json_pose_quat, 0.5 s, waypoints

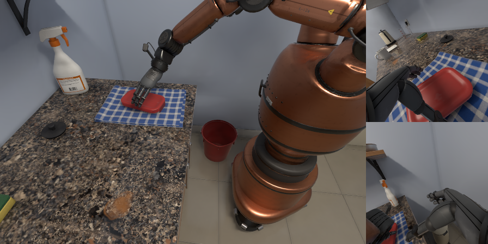R 509 -82 258, 68 55 -48, 62 -78 -2, 81, tips 13 -10 103, 18 89 104, 3 90 105, -11 90 102. L 688 118 56, 36 -13 -92, -26 -97 3, 81, tips 12 26 94, 18 -105 94, 3 -105 95, -10 -105 93. Camera 452 728 521, 9 -71 -70, -99 -12 -1
{"right": {"position": [0.509, -0.082, 0.258], "rotation": [0.176, -0.815, -0.277, -0.477], "gripper": 0.081, "thumb": [0.013, -0.010, 0.103], "index": [0.018, 0.089, 0.104], "middle": [0.003, 0.090, 0.105], "ring": [-0.011, 0.090, 0.102]}, "left": {"position": [0.688, 0.118, 0.056], "rotation": [0.040, 0.973, -0.125, 0.191], "gripper": 0.081, "thumb": [0.012, 0.026, 0.094], "index": [0.018, -0.105, 0.094], "middle": [0.003, -0.105, 0.095], "ring": [-0.010, -0.105, 0.093]}}

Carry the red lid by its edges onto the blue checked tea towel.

{"right": {"position": [0.508, -0.082, 0.258]}, "left": {"position": [0.641, 0.122, 0.121], "rotation": [0.037, 0.969, -0.122, 0.211], "thumb": [0.013, 0.026, 0.094], "ring": [-0.010, -0.106, 0.092]}}
